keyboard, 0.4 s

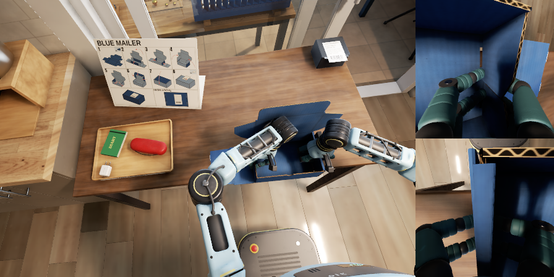R 321 845 273, -1 100 0, -100 -1 -8, 4, tips 19 -11 106, 19 8 104, -19 8 104, -19 -11 107. L 95 840 258, -35 92 -17, -93 -37 -8, 0, tips 19 8 130, 19 -7 130, -19 -4 128, -19 11 132. Base. Camera 859, -9 91 40, 100 10 0

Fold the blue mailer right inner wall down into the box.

R> d1 r1 s1 x4 thumb 0 1 -1 index 0 1 2 ring 0 1 -1
